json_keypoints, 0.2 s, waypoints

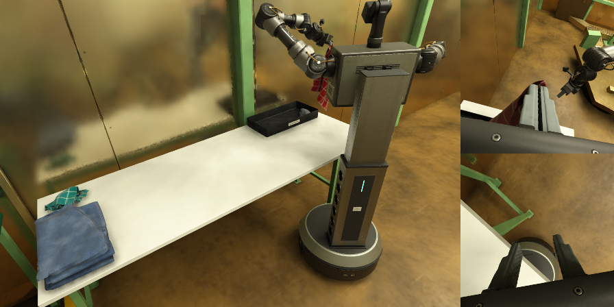R 509 -267 170, 15 8 -99, 4 -100 -7, 43. L 466 96 589, 57 -67 -47, -76 -64 0, 2. Base. Camera -1367 582 964, 84 9 -54, 6 -100 -7
{"right": {"points": [490.3, -276.7, 288.3, 507.5, -235.6, 172.4, 509.8, -298.8, 167.7]}, "left": {"points": [398.1, 177.2, 645.8, 457.9, 89.2, 589.1, 474.6, 103.3, 589.1]}, "base": [0.0, 0.0, 0.000]}

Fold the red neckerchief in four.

{"right": {"points": [490.6, -275.6, 288.5, 507.3, -235.2, 172.3, 509.6, -298.3, 168.0]}, "left": {"points": [397.8, 176.9, 646.1, 458.4, 90.2, 588.5, 473.7, 103.1, 588.6]}, "base": [-30.5, 1.5, -0.102]}
